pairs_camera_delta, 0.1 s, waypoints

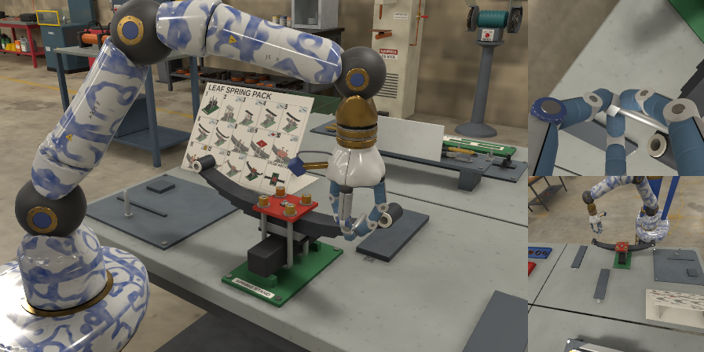R 143 85 786, 3 91 41, 45 -38 81, 9, tips 0 -12 146, 10 6 146, -12 6 145. Base. Camera 1441, -2 -93 -38

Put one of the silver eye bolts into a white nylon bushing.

position x=+6 y=+3 z=-3 rotation rx=-1.0 ry=+3.5 rz=+1.5 grip=+4 thumb thumb_x=+0 thumb_y=+22 thumb_z=-13 index index_x=-23 index_y=-18 index_z=-20 middle middle_x=+23 middle_y=-18 middle_z=-19 | base forward=+0 left=+0 turn_left=+0.0
